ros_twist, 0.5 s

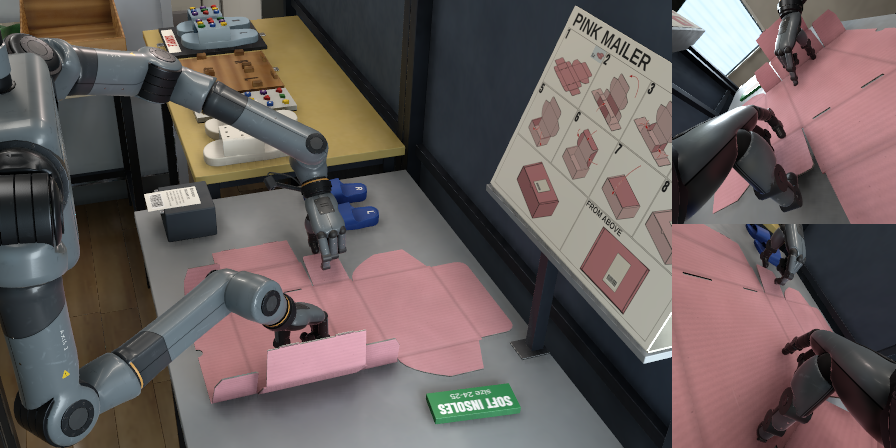R 475 -73 15, 9 -8 -99, 84 54 3, 72, tips 17 -15 121, 29 103 124, 6 44 75, -13 40 67. L 592 174 24, 0 -11 -99, -8 99 -11, 35, tips 17 -10 111, 27 -79 112, 6 -44 75, -13 -40 67. Base. Camera 153 -1181 1053, 27 79 -55, 95 -32 1

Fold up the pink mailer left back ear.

right_twist: {linear: {x: 0.000, y: 0.000, z: 0.000}, angular: {x: 0.00, y: 0.00, z: 0.00}}
right_gripper: {position: 0.058}
right_thumb: {thumb_x: 0.000, thumb_y: 0.000, thumb_z: 0.000}
right_index: {index_x: 0.000, index_y: 0.000, index_z: 0.000}
right_middle: {middle_x: 0.000, middle_y: 0.000, middle_z: 0.000}
right_ring: {ring_x: 0.000, ring_y: 0.000, ring_z: 0.000}
left_twist: {linear: {x: -0.001, y: -0.002, z: 0.042}, angular: {x: 0.15, y: 0.01, z: -0.01}}
left_gripper: {position: 0.030}
left_thumb: {thumb_x: 0.000, thumb_y: -0.006, thumb_z: -0.002}
left_index: {index_x: 0.000, index_y: 0.000, index_z: 0.000}
left_middle: {middle_x: 0.000, middle_y: 0.000, middle_z: 0.000}
left_ring: {ring_x: 0.000, ring_y: 0.000, ring_z: 0.000}
cmd_vel: {linear: {x: 0.000, y: 0.000}, angular: {z: 0.000}}
